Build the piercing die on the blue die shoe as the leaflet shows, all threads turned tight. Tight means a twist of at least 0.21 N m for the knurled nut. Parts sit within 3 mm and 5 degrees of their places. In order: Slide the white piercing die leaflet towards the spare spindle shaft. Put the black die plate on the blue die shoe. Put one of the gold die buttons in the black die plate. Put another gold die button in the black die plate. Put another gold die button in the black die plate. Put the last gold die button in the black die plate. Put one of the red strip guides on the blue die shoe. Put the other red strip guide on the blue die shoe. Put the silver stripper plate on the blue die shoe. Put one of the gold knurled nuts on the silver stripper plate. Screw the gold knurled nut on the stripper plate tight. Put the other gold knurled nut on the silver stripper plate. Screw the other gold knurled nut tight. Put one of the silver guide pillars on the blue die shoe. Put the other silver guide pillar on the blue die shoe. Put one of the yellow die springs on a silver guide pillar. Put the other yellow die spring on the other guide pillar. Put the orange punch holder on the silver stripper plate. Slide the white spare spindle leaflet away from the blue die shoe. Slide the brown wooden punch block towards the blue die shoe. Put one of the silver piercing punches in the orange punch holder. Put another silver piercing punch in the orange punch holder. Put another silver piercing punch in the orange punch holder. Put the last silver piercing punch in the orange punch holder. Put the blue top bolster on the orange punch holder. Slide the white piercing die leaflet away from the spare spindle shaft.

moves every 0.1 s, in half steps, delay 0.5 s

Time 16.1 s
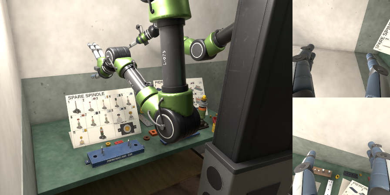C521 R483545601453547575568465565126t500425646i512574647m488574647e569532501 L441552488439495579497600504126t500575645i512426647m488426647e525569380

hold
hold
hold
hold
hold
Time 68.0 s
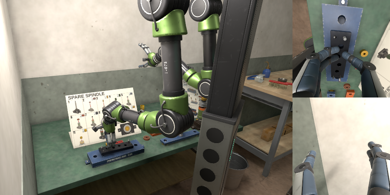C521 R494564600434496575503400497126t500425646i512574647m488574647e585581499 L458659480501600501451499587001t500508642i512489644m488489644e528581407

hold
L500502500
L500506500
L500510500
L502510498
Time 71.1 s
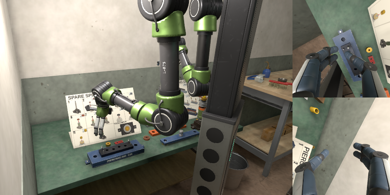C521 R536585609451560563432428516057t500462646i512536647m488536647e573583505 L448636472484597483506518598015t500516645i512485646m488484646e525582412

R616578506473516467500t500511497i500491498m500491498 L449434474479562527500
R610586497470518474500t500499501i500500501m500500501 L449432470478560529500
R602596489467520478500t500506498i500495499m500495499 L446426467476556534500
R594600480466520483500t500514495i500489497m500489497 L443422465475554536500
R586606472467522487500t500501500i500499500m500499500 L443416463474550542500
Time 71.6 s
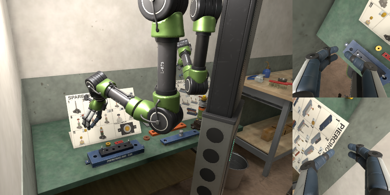C521 R563596614477580555414456528028t500478644i512523645m488523645e570584512 L437624468463591485546533582015t500516645i512485646m488484646e521583416

R578610463467522491500t500492503i500505502m500505502 L442414459475546546500
R570614454468522494500 L442412459476542550500
R563614448469522498500 L444410459476540552500
R555616441469522500500t500498501 L447408460477536556500
R546616437472522502500 L451408463479534558500
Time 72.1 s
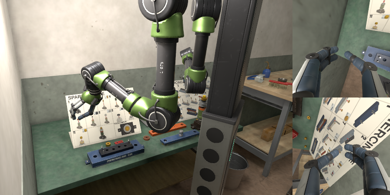C521 R585615612496593536414479546008t500489641i512514644m488514644e570584517 L425609463438578493564556552015t500516645i512485646m488484646e519583417

R537618435474520501500 L458408466480532561500
R529616437476518503500 L463408469481530563500
R518602449482514502500 L471408469483526563500
R509582465 L479410470485522563500
R505550483496506501500 L488422474487516554500
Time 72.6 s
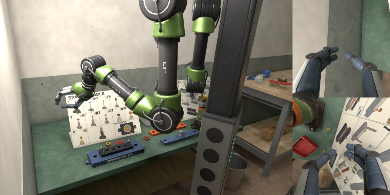C521 R598639601502599514422493562025t500478645i512521646m488521646e570584519 L412590455413550505549584523015t500516645i512485646m488484646e522583417

R502524491498502500500 L495438478489512543500
L499460486494506528500
hold
R500500498
hold
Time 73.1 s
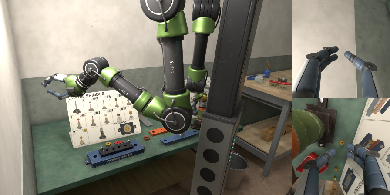C521 R603661591501600500429501571025t500478645i512521646m488521646e571583521 L404570450403510520511599505015t500516645i512485646m488484646e531582415

hold
L500500498500500500500
hold
hold
R498498498
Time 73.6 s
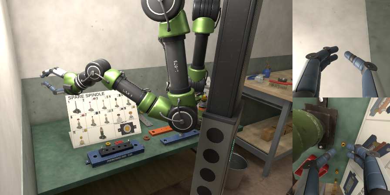C521 R603663590501600500430501571025t500478645i512521646m488521646e571583522 L404563448403495524496600502015t500516645i512485646m488484646e536581415

L502500498
hold
R500500500
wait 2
R500516500
R498532500502500502500
R498544500
R500544502
R502536500
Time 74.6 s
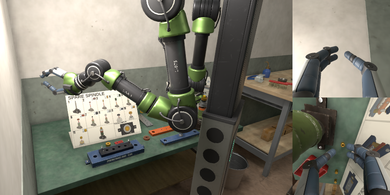C521 R602663590501600499430501571025t500478645i512521646m488521646e571583522 L404563448403495524496600501015t500516645i512485646m488484646e536581415

R502526500
R500516498
hold
hold
hold
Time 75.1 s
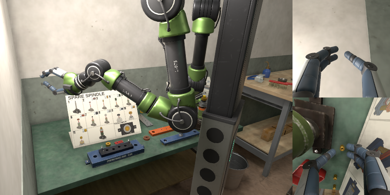C521 R602670591500600500430500571025t500478645i512521646m488521646e572583524 L404563448403495524496600501015t500516645i512485646m488484646e536581415

Rt500504500i500496500m500496500
Rt500508500i500493500m500493500
Rt500502500i500499500m500499500
Rt500502500i500498500m500498500
Rt500505500i500495500m500495500
Rt500505500i500495500m500495500
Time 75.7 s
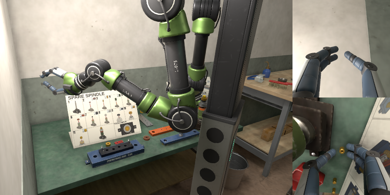C521 R602673591500600500429500571025t500478645i512521646m488521646e572583526 L404563448403495524496600501015t500516645i512485646m488484646e536581415

Rt500504500i500495500m500495500
Rt500502499i500498499m500498499
Rt500502499i500498499m500498499
Rt500502499
Ri500499500m500499500
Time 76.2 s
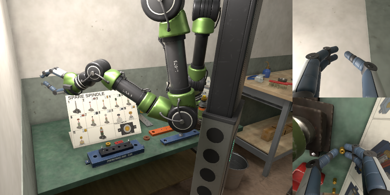C521 R602673591500600500430500571011t500486645i512514647m488514647e572583526 L404563448403495524496600501015t500516645i512485646m488484646e536581415

hold
hold
R502482498
R500462500
R490430508502494502500
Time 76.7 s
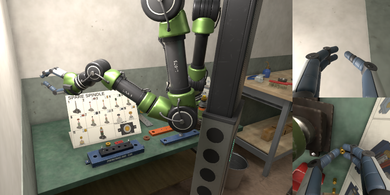C521 R602673591500600500430500571006t500488645i512512646m488511646e572583526 L404563448403495524496600501015t500516645i512485646m488484646e536581415

R477406517505486503500
R456392526509476506500
R441390529512468508500
R424394528514462509500
R413396523516458509500
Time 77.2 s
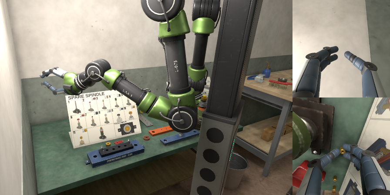C521 R602669591500600501429500571006t500488645i512512646m488512646e572583525 L404563448403495524496600501015t500516645i512485646m488484646e536581415

R403402514517458511500
R396408504515456511500
R390418495513456514500t500501500
R386426485512456516500
R384436475510458516500
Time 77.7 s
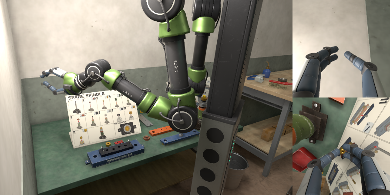C521 R591648597495600508417492556006t500488645i512512646m488511646e570584518 L404563448403495524496600502015t500516645i512485646m488484646e536581415

R380446466508460519500
R378460456506464519500
R378474446502466520500
R381488439500470520500
R383500431496474521500
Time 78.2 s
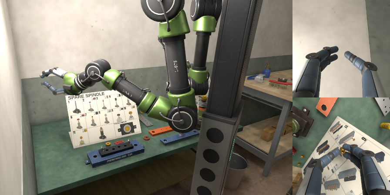C521 R569630597484598515405481526006t500488645i512512646m488511646e570583510 L404564448403495524496600502015t500516645i512485646m488484646e536581415

R388512424492478520500
R393522418488482519500
R398530415485488517500
R403538410483492516500
R409544407483496514500
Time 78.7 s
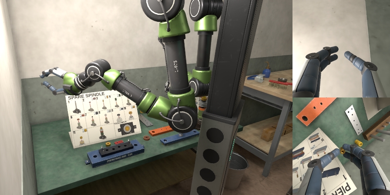C521 R543623588469594512405469502006t500488645i512512646m488511646e574583504 L404564448403495524496600502015t500516645i512485646m488484646e536581415

R414550404480500512500
R420554401479506508500
R424558400477510507500
R427560397478516503500
R429562398477522499500
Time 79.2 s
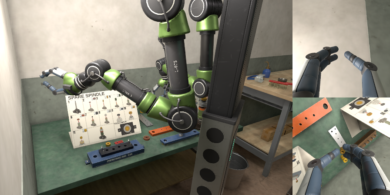C521 R521628571457590501410457495006t500488645i512512646m488511646e580582502 L404564448403495524496600502015t500516645i512485646m488484646e536581415

R431564396478528494500
R431566396480534492500
R427564397481540490500
R423560398483546485500m500498500
R417550399484554483500m500498499
